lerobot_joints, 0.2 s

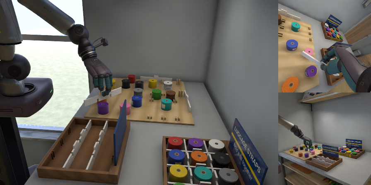R joints -26 1 -33 125 -42 29 68, 445 -97 113, 0 0 -100, 75 -66 0, 2, tips 15 38 124, 23 55 126, 7 55 125, -10 41 61, -21 40 55. Torso joints 598. Base. Camera 576 -857 455, 1 91 -41, 100 0 2
{"j1.pos": -26.1, "j2.pos": 1.0, "j3.pos": -33.0, "j4.pos": 124.6, "j5.pos": -42.5, "j6.pos": 29.4, "j7.pos": 67.9, "grip.pos": 2, "thumb_x.pos": 15.1, "thumb_y.pos": 37.9, "thumb_z.pos": 124.2, "index_x.pos": 23.4, "index_y.pos": 55.0, "index_z.pos": 125.6, "middle_x.pos": 6.5, "middle_y.pos": 54.7, "middle_z.pos": 125.3, "ring_x.pos": -9.6, "ring_y.pos": 40.8, "ring_z.pos": 61.1, "little_x.pos": -21.3, "little_y.pos": 39.8, "little_z.pos": 55.2, "t1.pos": 597.6, "forward.pos": 0.0, "left.pos": 0.0, "turn_left.pos": 0.0}

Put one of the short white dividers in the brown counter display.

{"j1.pos": -24.9, "j2.pos": 1.7, "j3.pos": -34.2, "j4.pos": 123.0, "j5.pos": -44.3, "j6.pos": 35.9, "j7.pos": 77.2, "grip.pos": 0, "thumb_x.pos": 15.2, "thumb_y.pos": 41.9, "thumb_z.pos": 123.0, "index_x.pos": 23.8, "index_y.pos": 54.0, "index_z.pos": 124.7, "middle_x.pos": 6.3, "middle_y.pos": 52.7, "middle_z.pos": 125.0, "ring_x.pos": -9.7, "ring_y.pos": 41.0, "ring_z.pos": 61.0, "little_x.pos": -21.0, "little_y.pos": 39.8, "little_z.pos": 55.0, "t1.pos": 597.7, "forward.pos": 0.0, "left.pos": 0.0, "turn_left.pos": 0.0}
